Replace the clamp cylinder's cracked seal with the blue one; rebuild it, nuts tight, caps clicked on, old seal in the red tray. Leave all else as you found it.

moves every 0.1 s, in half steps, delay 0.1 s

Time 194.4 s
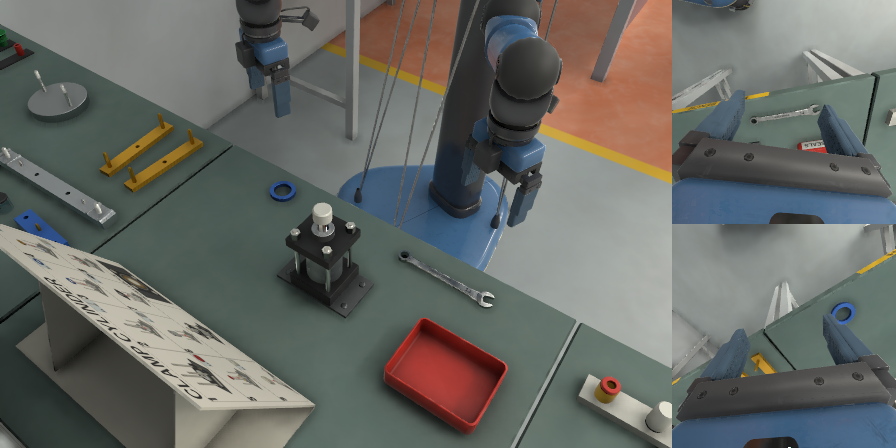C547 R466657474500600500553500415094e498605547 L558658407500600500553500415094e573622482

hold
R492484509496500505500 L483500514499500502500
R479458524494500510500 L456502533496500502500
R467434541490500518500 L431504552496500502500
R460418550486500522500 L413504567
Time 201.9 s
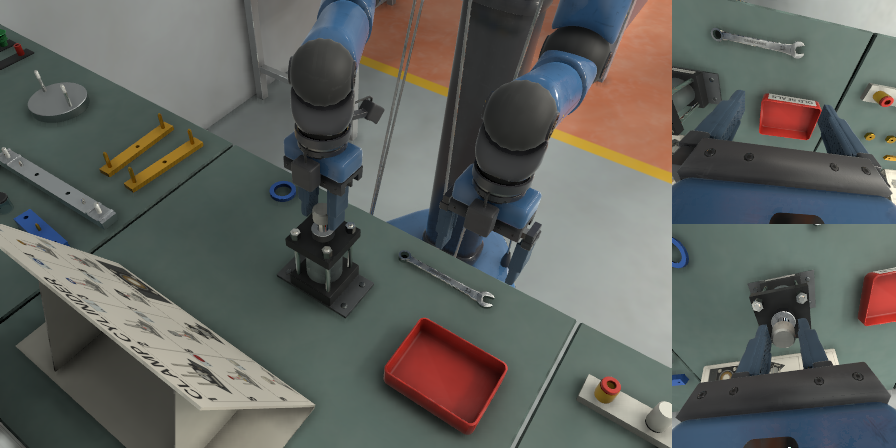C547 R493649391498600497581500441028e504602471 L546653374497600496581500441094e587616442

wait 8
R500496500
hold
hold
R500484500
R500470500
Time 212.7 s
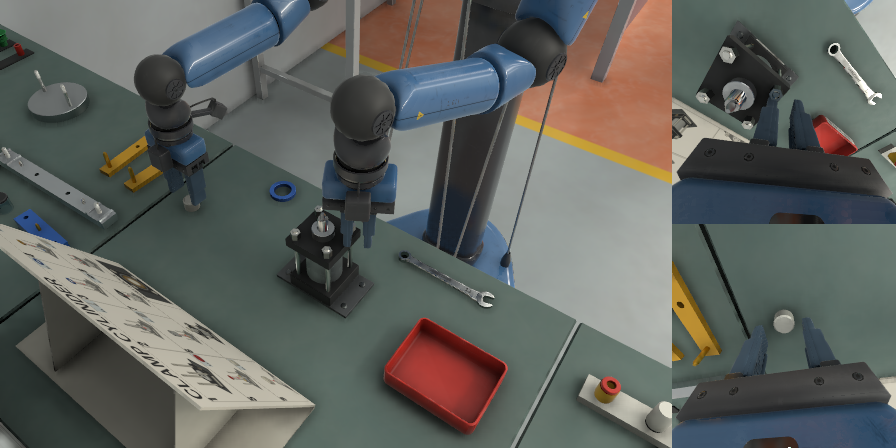C547 R431679434498600497581500441046e485610495 L507658388499600500600501491019e570611437

L508500537
L506500560
L497500551
L492500524
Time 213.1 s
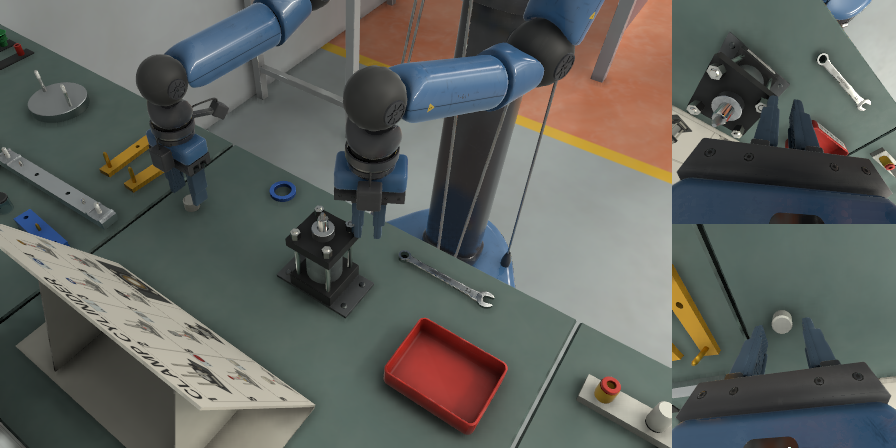C547 R431679434498600497581500441046e486610495 L510658395500600500600500491017e574613442

L480500510
L472500503
L476500497
L487500489
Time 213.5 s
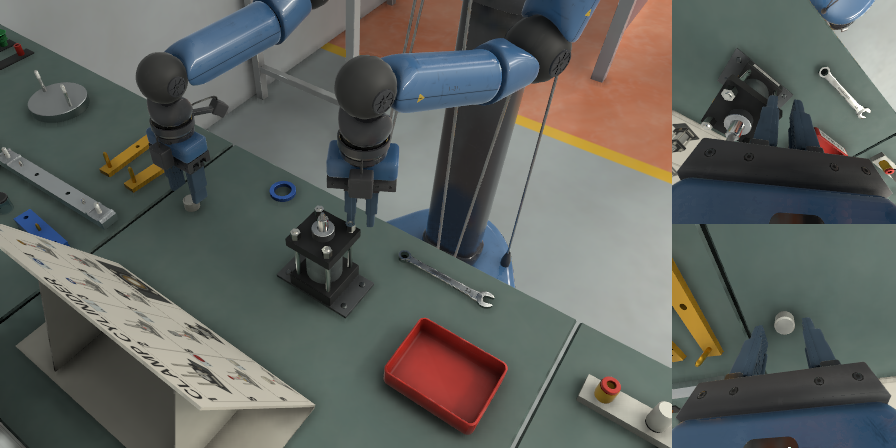C547 R431679434498600497581500441046e485610495 L506658398500600500600500491018e571612441

L492500463
L497500441
L503500453
L509500478
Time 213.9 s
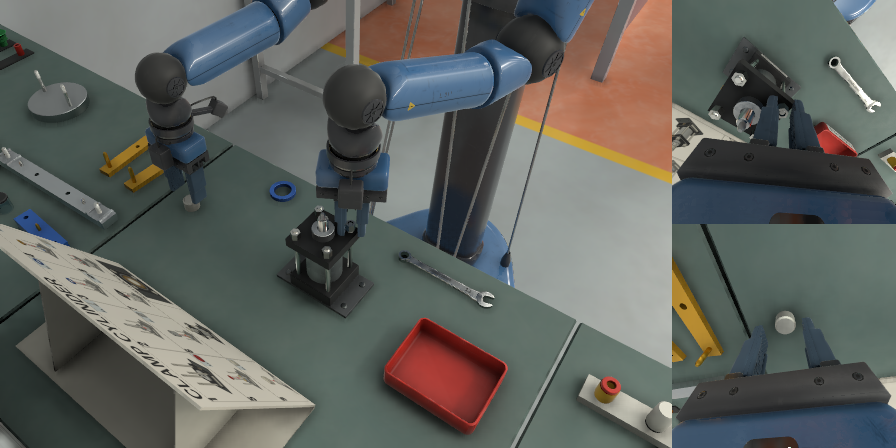C547 R431679434498600497581500441046e485610495 L503658390500600500600500490019e567610436

L520500492
L530500498
L522500504
L513498511
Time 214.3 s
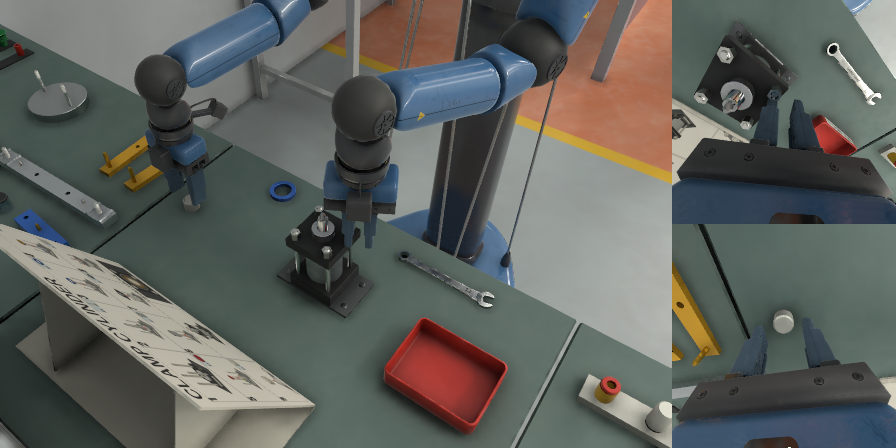C547 R431679434498600497581500441046e485610495 L508658388500600500600500491018e570611437

L506498537
L502500557
L498500544
L492500520
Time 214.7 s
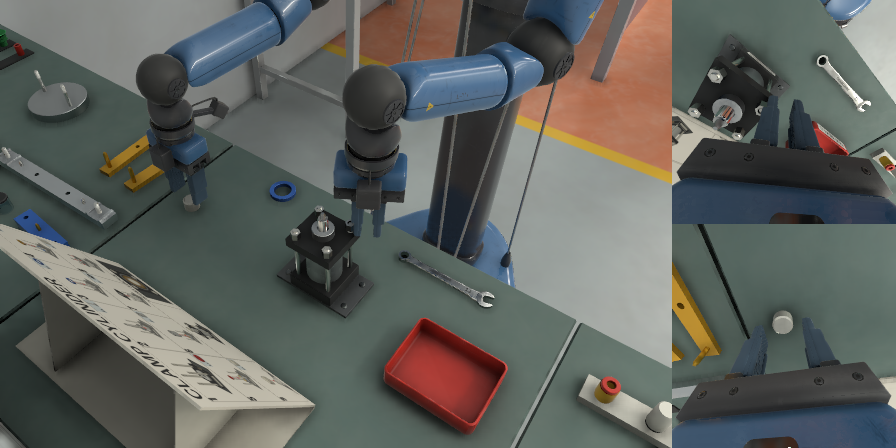C547 R431679434498600497581500441046e485610495 L510658396500600500600500491017e574613442

L481500507
L474500502
L478500498
L488500490
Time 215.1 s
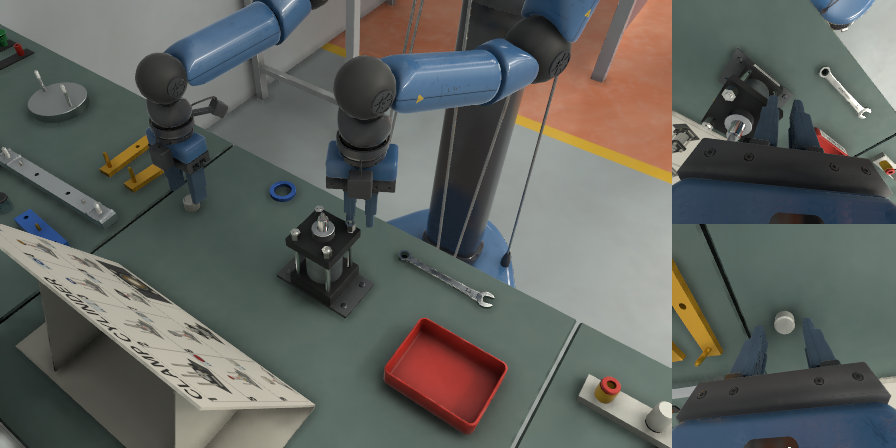C547 R431679434498600497581500441046e485610495 L505658398500600500600500491018e571612441

L492500480
L491498473
L495498482
L499500494
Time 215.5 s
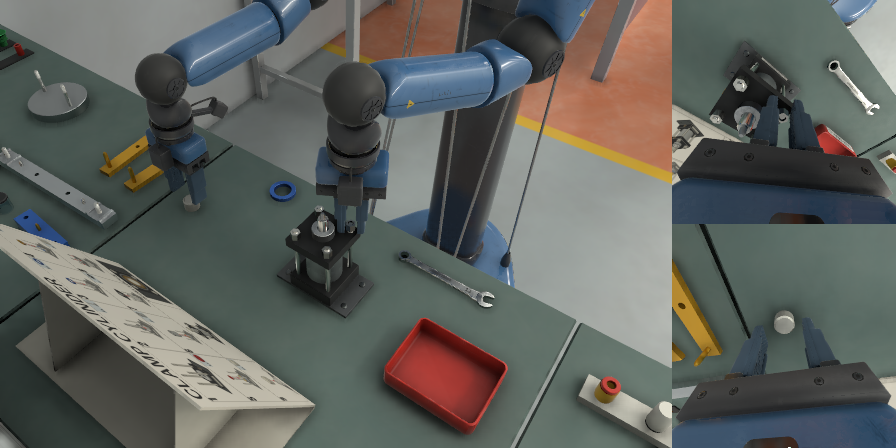C547 R431679434498600497581500441046e485610495 L503658393500600500600500491018e568611438

hold
hold
hold
hold
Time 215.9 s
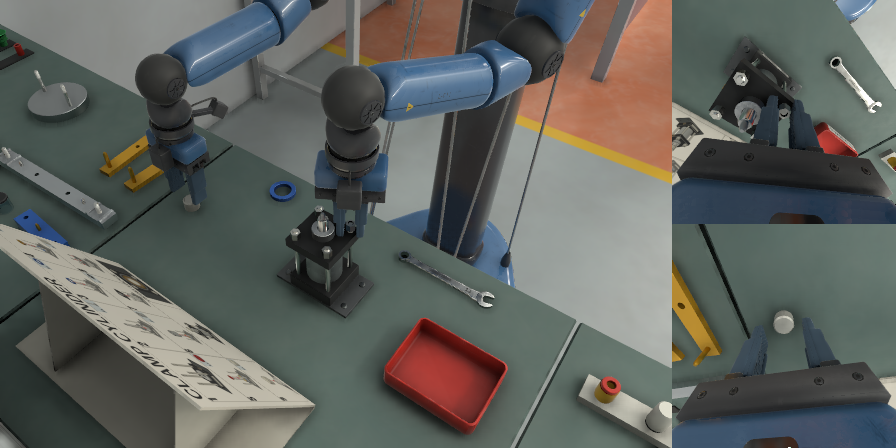C547 R431679434498600497581500441046e485610495 L503658393500600500600500491018e568611438

L500494500500502500500
L500490500500502500482
L500492500500502500500
hold
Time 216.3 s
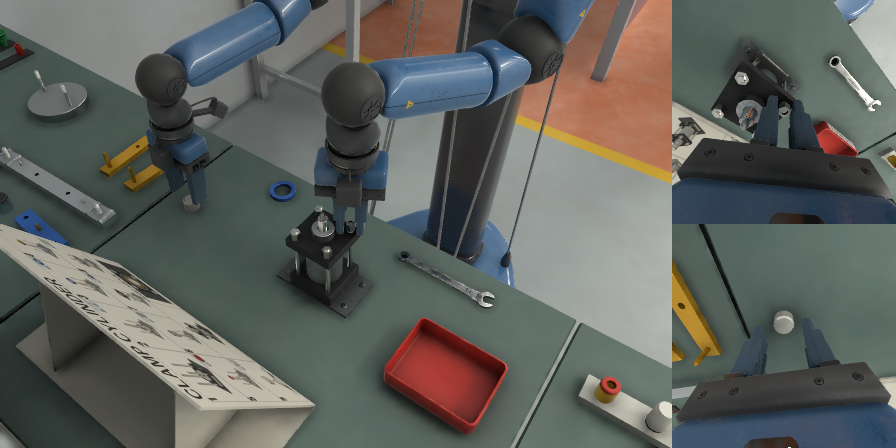C547 R431679434498600497581500441046e485610495 L503657393500600500599500489018e568611438

hold
hold
hold
L500500500500492500500
L501500502500452500500
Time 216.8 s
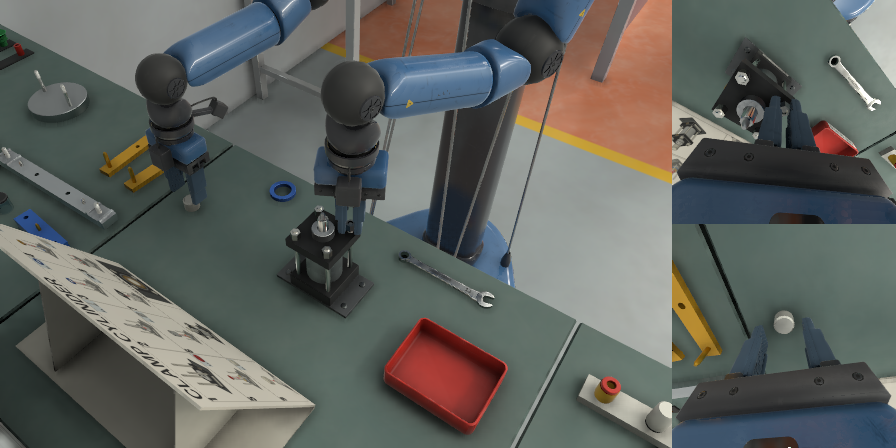C547 R431679434498600497581500441046e485610495 L503657393500600500600500490012e568611438

L501498502500416500500
L500496500500438500500
L500494500
L500494500
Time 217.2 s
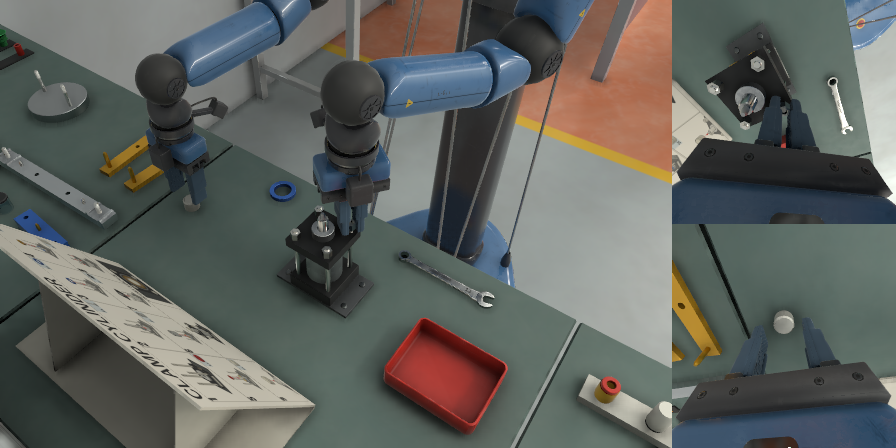C547 R431679434498600497581500441046e485610495 L503656393500600500595500532012e568611438

hold
hold
hold
R519486484500512500472 L503488501
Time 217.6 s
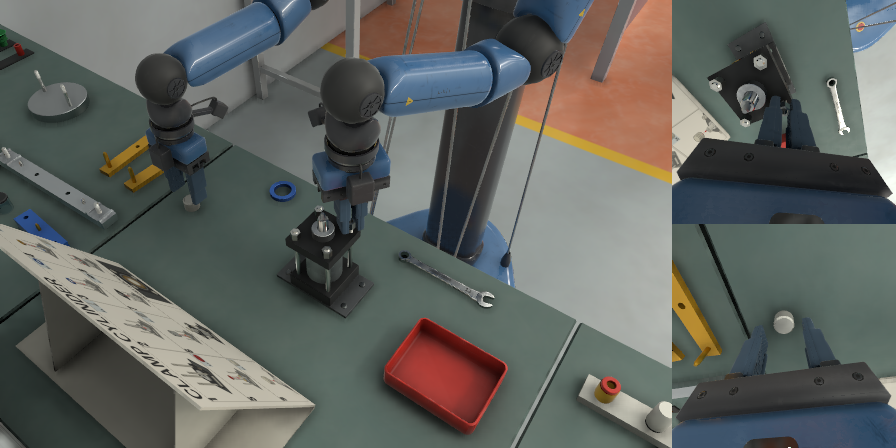C547 R431679434498600497581500441046e485610495 L503656393500600500595500532012e568611438

R539472466499524498500 L506476499500502500500
R557462453499532498500 L519466493500510500500
R568456445501540497500 L530464484500522500500
R573452437501544497500 L546482476500536500500
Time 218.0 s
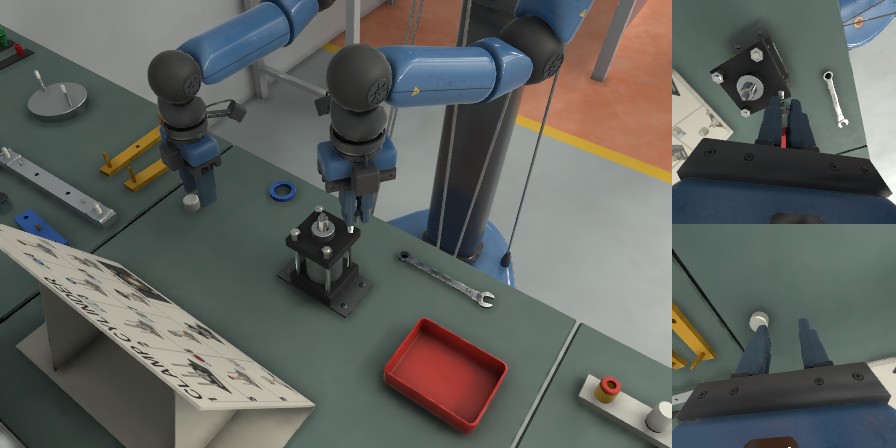C547 R443671424498600498564499423023e489610491 L507649391500600500597500524012e569611438

R576450434501546497500 L560510472500546500500
R577450435501546497500 L567548468500552500500
R575448436501546497500 L568578465499554498500
R577450436501546497500 L570594466499556498500
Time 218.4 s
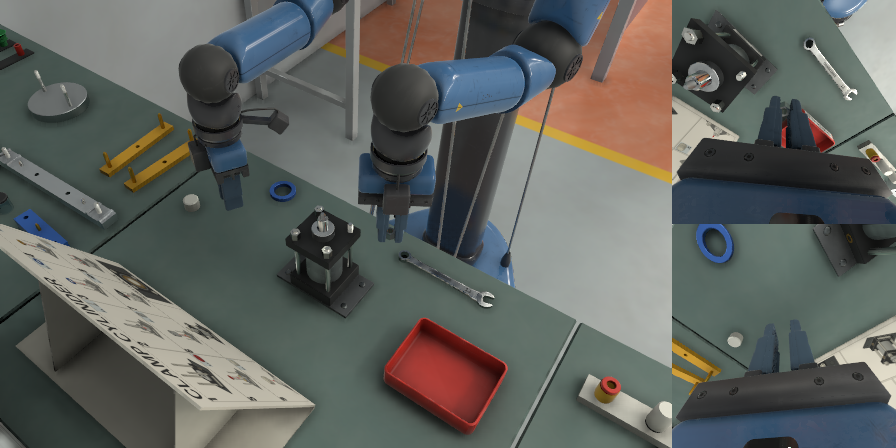C547 R460660410499600499533499406018e493607483 L521658384500600500599500485012e577614439

R576456434501546497500 L568596467500556500500
R573466437499544498500 L561590471498550501500
R571476441499540498500 L552580475498544501500
R559486449501534497500 L538564483497532499500
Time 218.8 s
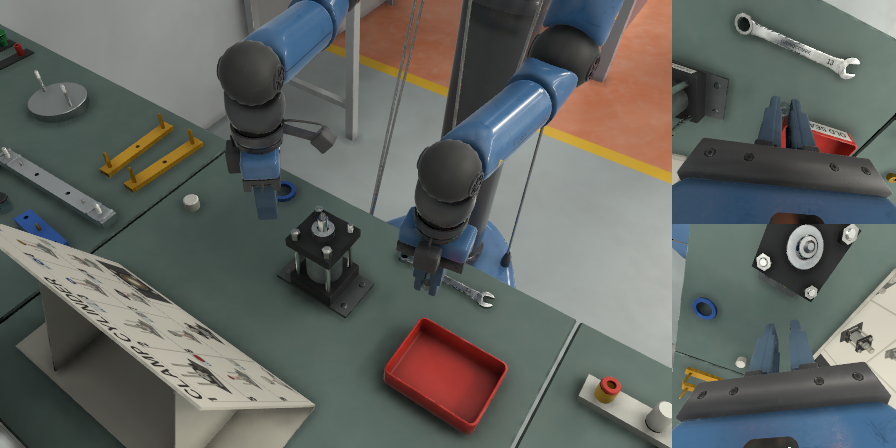C547 R476652395499600500500500400018e497602473 L534678378499600501586501449012e583615441

R547494460501528497500 L521550489497518499500
R525498478500516500500 L509534495500508500500
L502518499
L498508501
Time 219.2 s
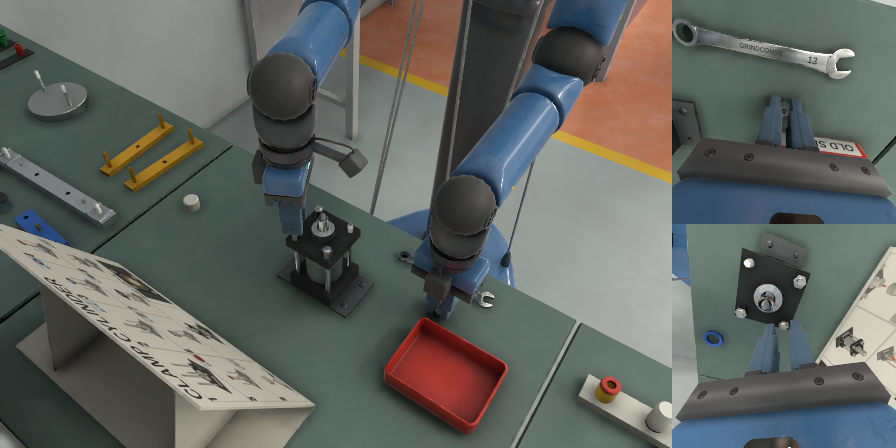C547 R483651390500600500487500401018e499599468 L538687376500600501581501441012e584615440

R501500502
hold
L501500502500500500500
hold
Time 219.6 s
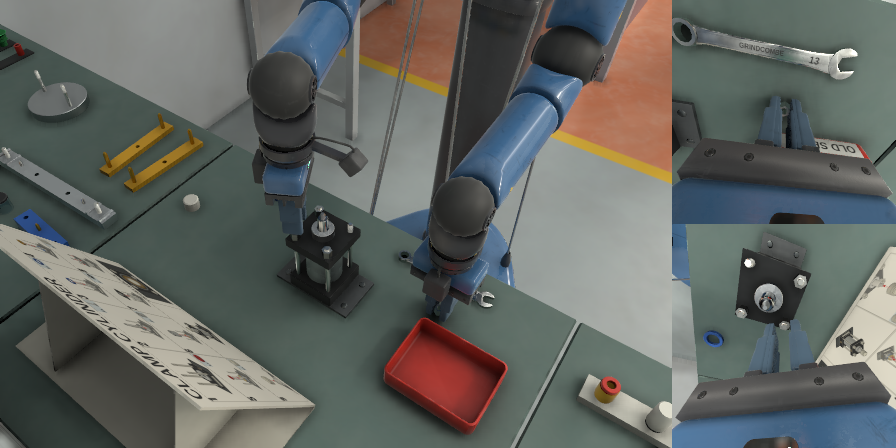C547 R483651390500600500487500401018e499599468 L537687376500600500581500441012e584615440

hold
R498508501499498498500
R498518501
R498522501500498500500
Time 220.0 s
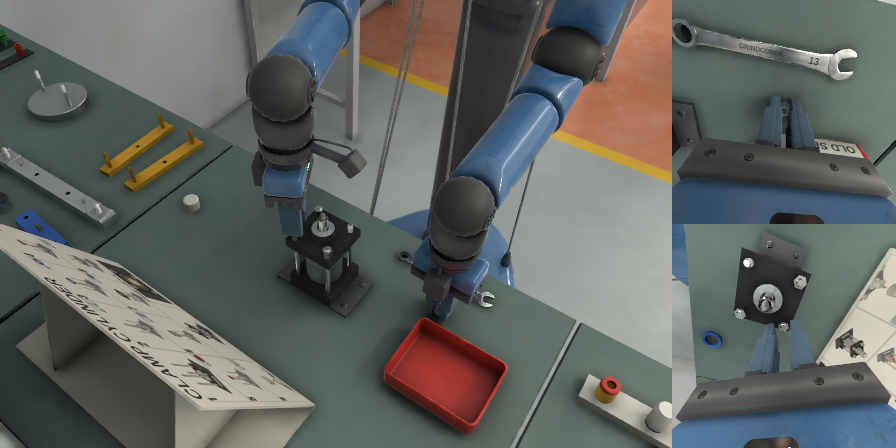C547 R483653390500600500488500401018e499599468 L538687376500600500581500441012e584615440

R500520500
R500518500
R501514502
R501508502
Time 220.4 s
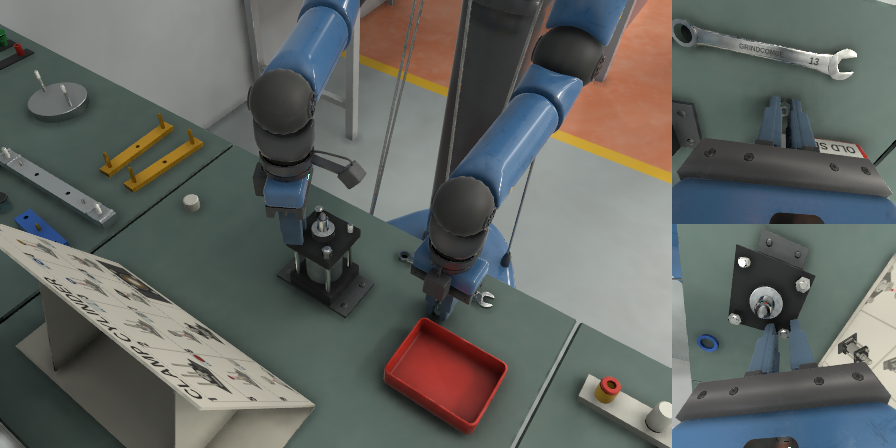C547 R483658390500600500488500401018e499599468 L538687376500600500581500441012e584615440

hold
hold
R500498500500500500482
hold
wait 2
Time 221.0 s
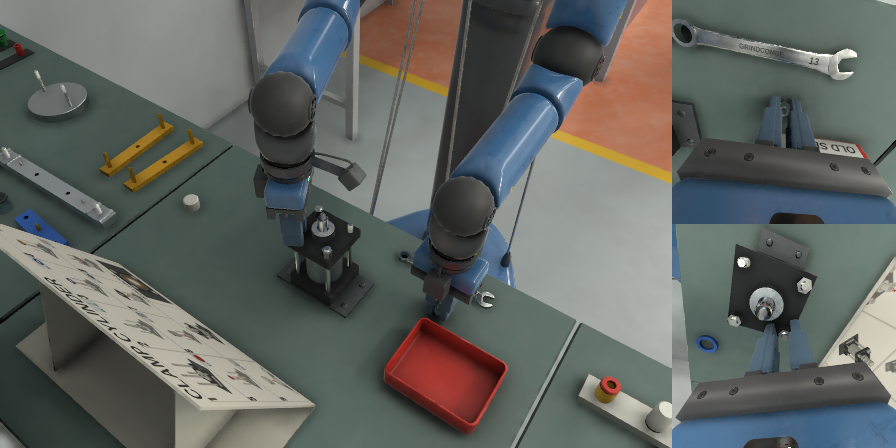C547 R483658390500600500488500401017e499599468 L538687376500600500581500441012e584615440

hold
R500500500
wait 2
R500500500500456500500 L500500500500500500510
R500500500500412500500 L500500500500500500506
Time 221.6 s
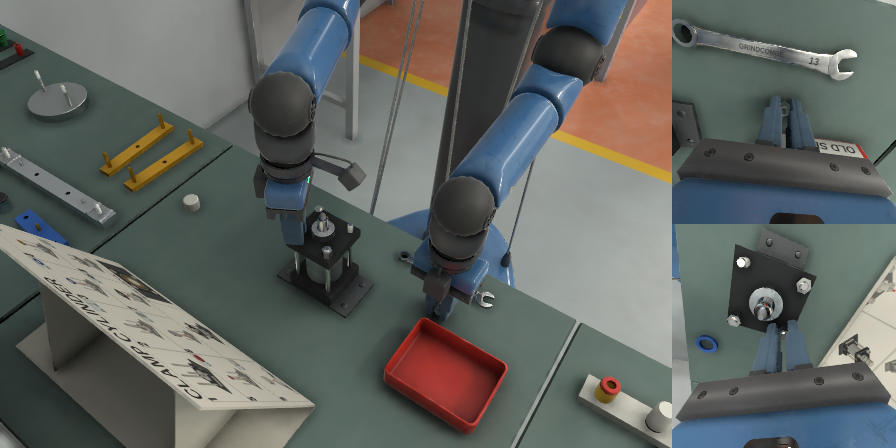C547 R483658390500600500502500400012e499599468 L538687376500600500581500441012e584615440

R500500500500400500500
R500500500500400500500
R500500500500398500500
R500500500500398500500
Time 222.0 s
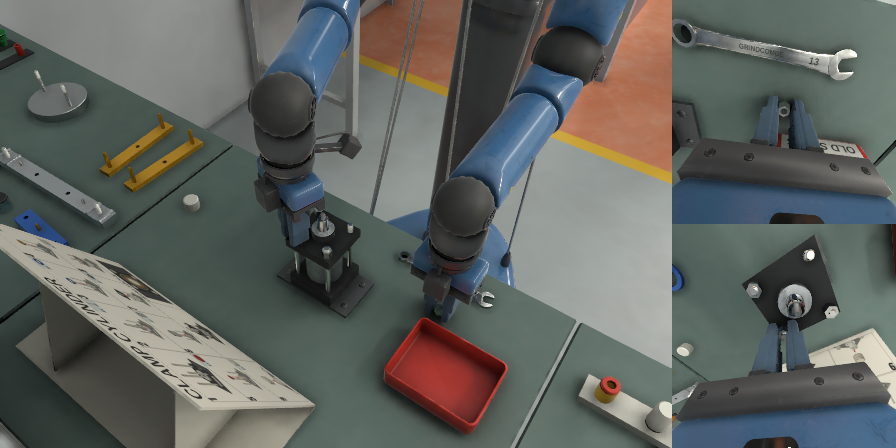C547 R483658390500600500572500431012e499599468 L538687376500600500581500441018e584615440

R500500500500398500500
R500500500498406501510 L500496500
R500500500500442500506 L500476500
L500460500
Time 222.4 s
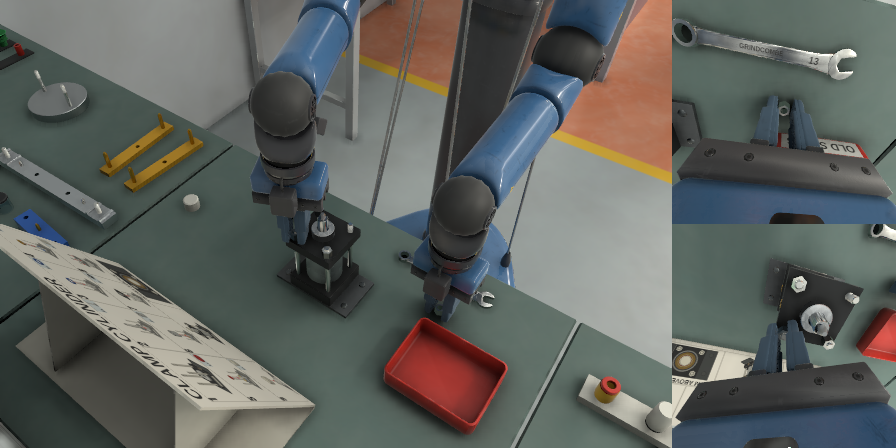C547 R483658390500600500599500488012e499599468 L538685376500600500581500441018e584615440

R500500500500498500500 L500470500
hold
hold
hold
hold
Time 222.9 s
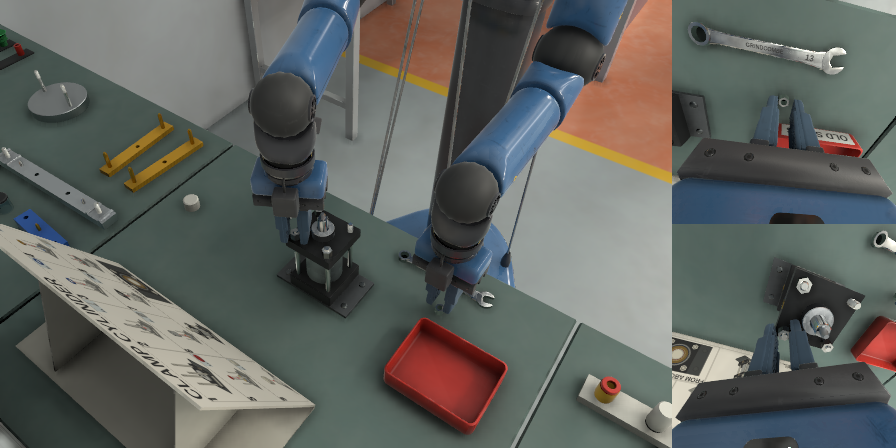C547 R483658390500600500599500488018e499599468 L538681376500600500581500441018e584616441

hold
R498500517
R495500530
R494500523
R491498514
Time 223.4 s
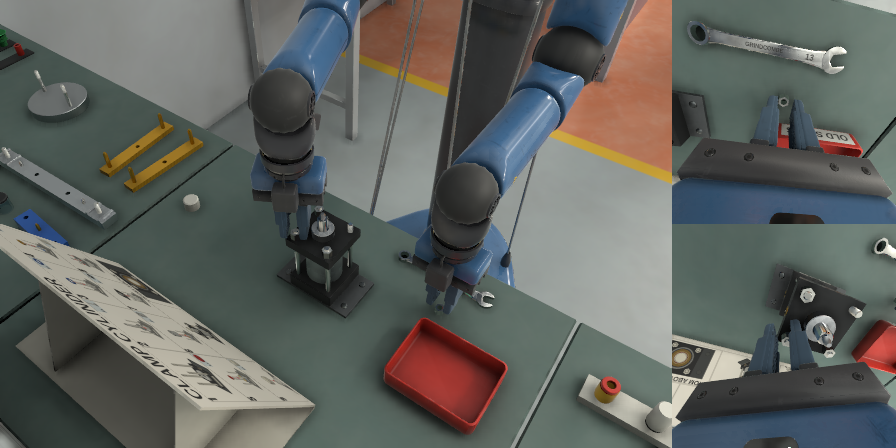C547 R482658393500600500599500489019e499602472 L538681376500600500581500441018e584615441

R480498508
R471500506
R472500499
R483500489
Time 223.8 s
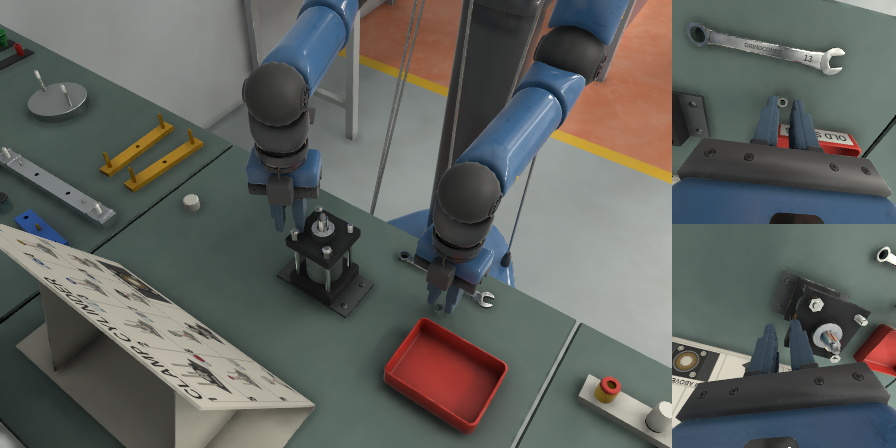C547 R479658395501600500599499489019e498602472 L538681376499600500581500441018e584615441

R487500462
R493500438
R501500450
R509500475
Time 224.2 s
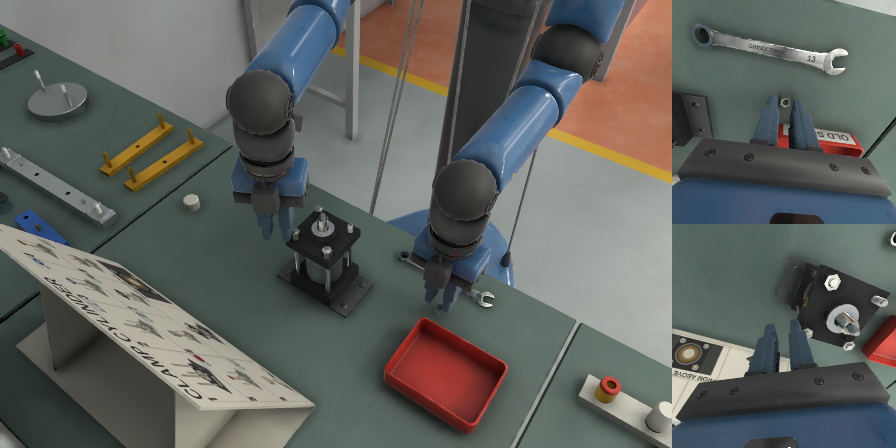C547 R476658388500600501599500488018e496595464 L537681377500600500581500441018e584615441

R520500492
R527498500
R522498504
R514498511
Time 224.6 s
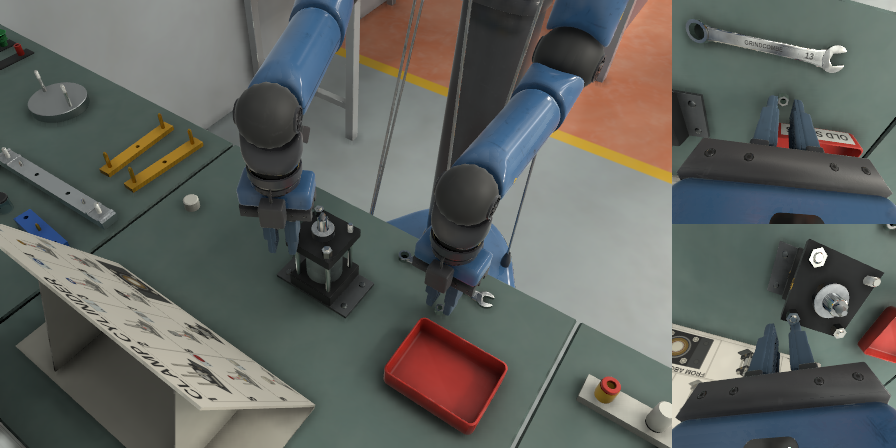C547 R480658385500600500599500488018e498595464 L538681376500600500581500442018e584615441

R510500537
R506500560
R501500549
R493500526
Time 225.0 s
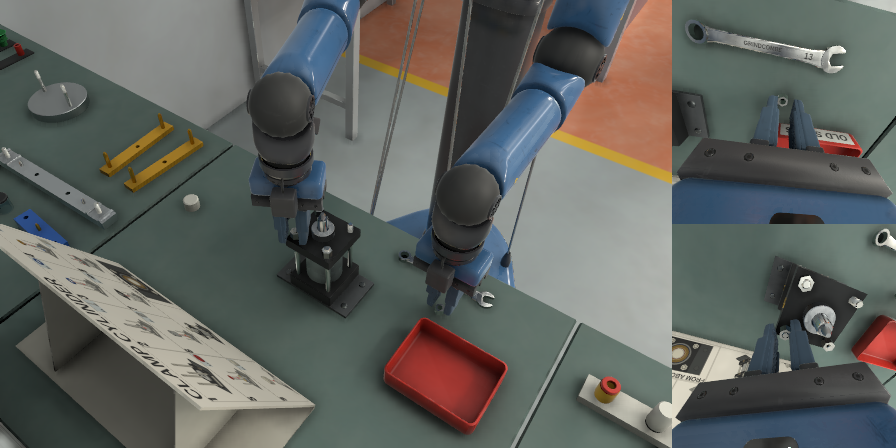C547 R482658393500600500599500489019e499602472 L538681376500600500581501442018e584615441

R480500510
R472502503
R476502497
R486500489
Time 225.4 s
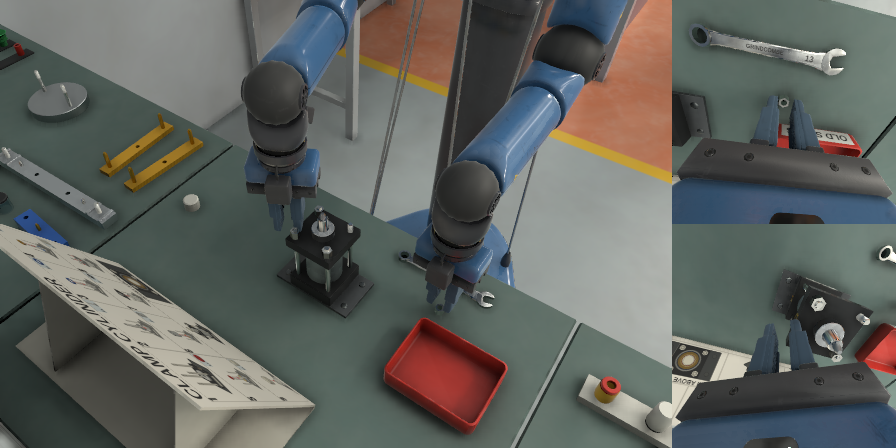C547 R479658395501600500599499489019e498602473 L538681376500600500581500441018e584615441

R488500463
R491500439
R501502450
R509500473
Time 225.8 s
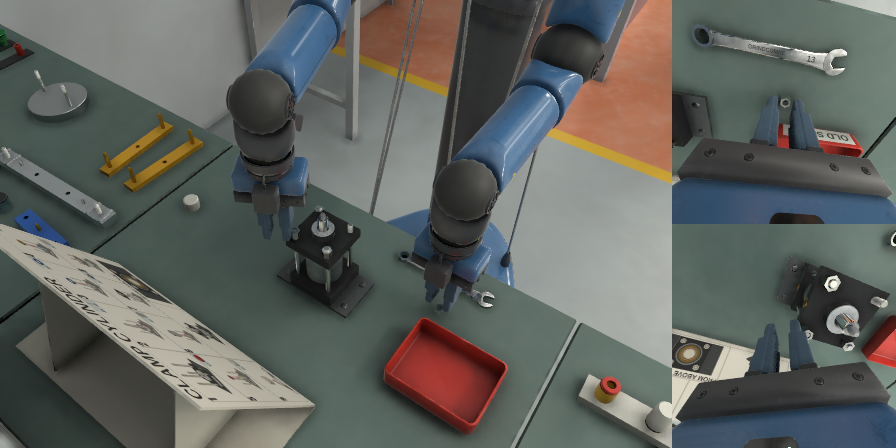C547 R476658388500600501599500489018e496595464 L537681377500600500581500441018e584615441

R521498489
R528498497
R522498504
R514498513
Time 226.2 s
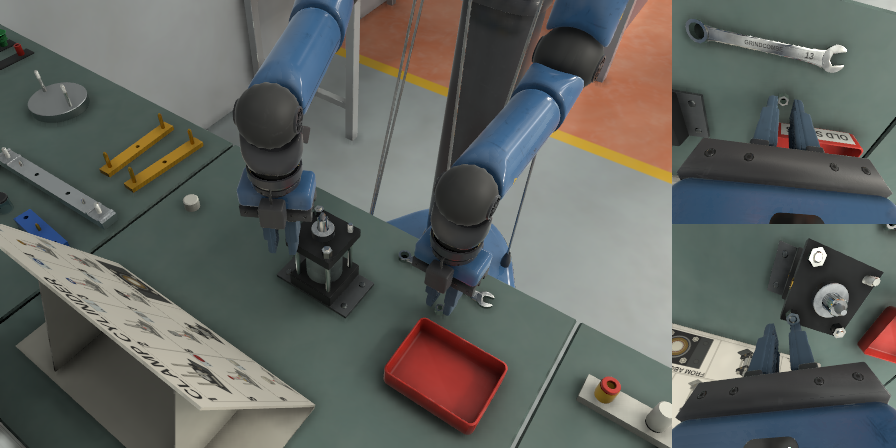C547 R480658385500600500599500489018e498595463 L538681376500600500581500442018e584616441

R509500538
R505500558
R500500547
R492500524
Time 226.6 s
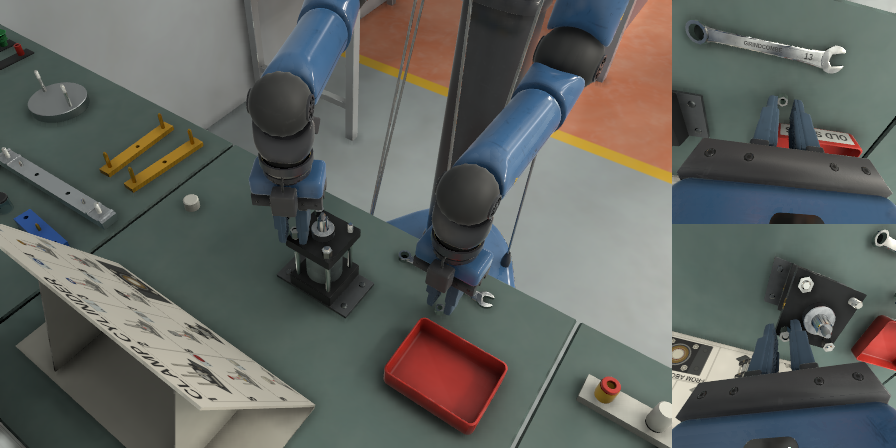C547 R482658393500600499599500489019e499602472 L538681376500600500581501441018e584615441

R479500511
R471502504
R476502497
R486500491
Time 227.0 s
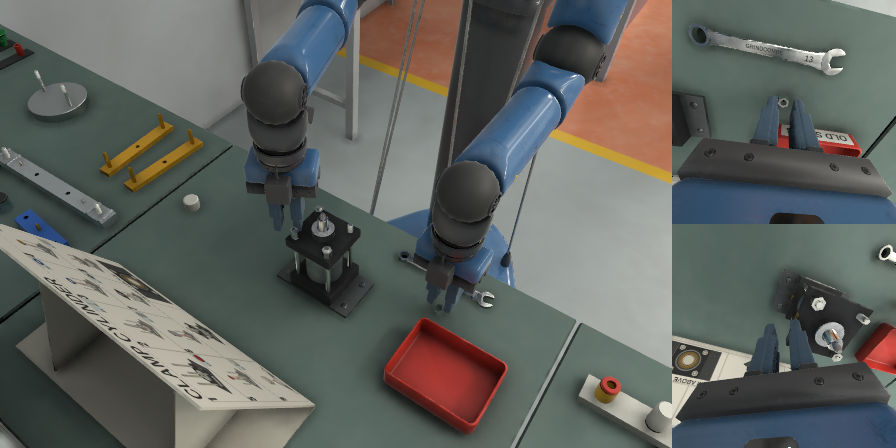C547 R479658395501600500599500489018e498602473 L538681376500600500581500441018e584615441

R491500464
R495500442
R501500454
R510500479
